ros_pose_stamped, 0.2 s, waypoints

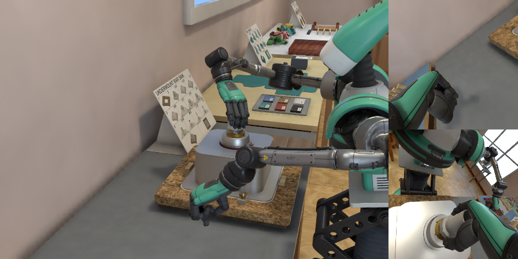R 447 -28 1014, 0 0 -100, -72 69 1, 55, tips 15 11 124, 21 81 125, 4 81 126, -12 82 122, -28 84 109. L 421 415 903, 1 0 -100, -100 -9 -1, 0, tips 22 -44 81, 17 -48 125, 6 -43 75, -10 -40 66, -22 -38 60. Base. Camera 168 1330 1513, 28 -89 -36, -95 -30 0
right_pose: {position: {x: 0.4469, y: -0.0282, z: 1.0139}, orientation: {x: 0.391, y: -0.920, z: -0.002, w: 0.002}}
right_gripper: {position: 0.0553}
right_thumb: {thumb_x: 0.0148, thumb_y: 0.0111, thumb_z: 0.1245}
right_index: {index_x: 0.0213, index_y: 0.0814, index_z: 0.1253}
right_middle: {middle_x: 0.0042, middle_y: 0.0813, middle_z: 0.1255}
right_ring: {ring_x: -0.0120, ring_y: 0.0816, ring_z: 0.1215}
right_little: {little_x: -0.0275, little_y: 0.0845, little_z: 0.1095}
left_pose: {position: {x: 0.4213, y: 0.4153, z: 0.9027}, orientation: {x: -0.738, y: 0.675, z: -0.003, w: 0.002}}
left_gripper: {position: 0.0000}
left_thumb: {thumb_x: 0.0215, thumb_y: -0.0437, thumb_z: 0.0805}
left_index: {index_x: 0.0173, index_y: -0.0478, index_z: 0.1245}
left_middle: {middle_x: 0.0058, middle_y: -0.0433, middle_z: 0.0745}
left_ring: {ring_x: -0.0100, ring_y: -0.0405, ring_z: 0.0663}
left_little: {little_x: -0.0222, little_y: -0.0384, little_z: 0.0597}
base: {forward: 0.0000, left: 0.0000, turn_left: 0.000}

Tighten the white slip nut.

right_pose: {position: {x: 0.4461, y: -0.0295, z: 1.0132}, orientation: {x: 0.242, y: -0.970, z: -0.003, w: 0.001}}
right_gripper: {position: 0.0506}
right_thumb: {thumb_x: 0.0148, thumb_y: 0.0134, thumb_z: 0.1245}
right_index: {index_x: 0.0213, index_y: 0.0825, index_z: 0.1253}
right_middle: {middle_x: 0.0042, middle_y: 0.0787, middle_z: 0.1255}
right_ring: {ring_x: -0.0120, ring_y: 0.0791, ring_z: 0.1215}
right_little: {little_x: -0.0275, little_y: 0.0805, little_z: 0.1095}
left_pose: {position: {x: 0.4212, y: 0.4148, z: 0.9029}, orientation: {x: -0.738, y: 0.675, z: -0.001, w: 0.000}}
left_thumb: {thumb_x: 0.0215, thumb_y: -0.0437, thumb_z: 0.0806}
left_index: {index_x: 0.0173, index_y: -0.0480, index_z: 0.1246}
left_middle: {middle_x: 0.0060, middle_y: -0.0439, middle_z: 0.0754}
left_ring: {ring_x: -0.0104, ring_y: -0.0402, ring_z: 0.0663}
left_little: {little_x: -0.0227, little_y: -0.0383, little_z: 0.0605}
base: {forward: 0.0001, left: 0.0001, turn_left: 0.000}
